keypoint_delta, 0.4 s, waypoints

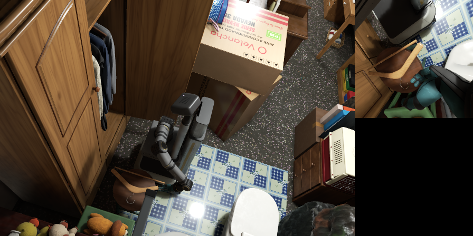R 188 1909 622, -99 14 2, 14 99 0, 40, tips 13 13 105, 18 66 105, 3 66 105. Camera 2543, 14 84 53, 99 -16 0

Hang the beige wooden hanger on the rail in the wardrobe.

R500603500501504500499495500t500500500i500500500m500500500
